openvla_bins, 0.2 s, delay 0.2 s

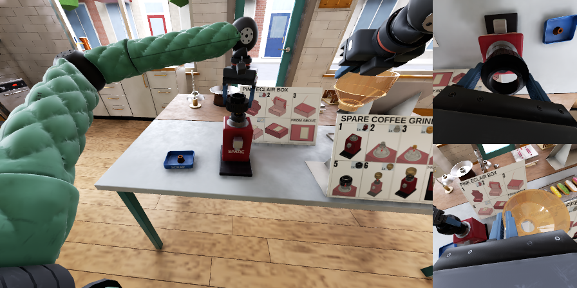R 335 -187 380, 15 1 99, 98 11 -15, 7. L 82 -161 561, 0 80 60, -94 -21 28, 87. Camera 479, 0 -80 -60

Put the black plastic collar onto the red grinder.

128 128 128 128 128 128 0 128 128 128 128 127 128 179
